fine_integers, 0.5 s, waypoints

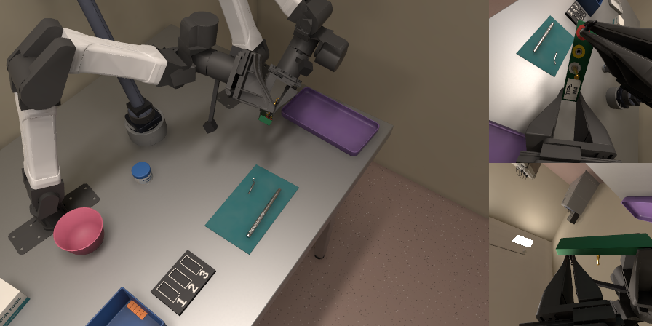R 297 145 993, 93 36 -10, -33 67 -67, 6. L 253 186 928, 5 -75 -65, -83 -40 39, 25. Camera 710 -277 1604, -46 38 -80, 69 73 -4
29715,14539,99337,-8801,14282,-2767,558,25314,18613,92826,20862,-10804,5572,2547

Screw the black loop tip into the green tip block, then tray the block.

29624,14624,98923,-9343,14436,-2350,2036,25708,18639,92617,20444,-11605,5791,1546
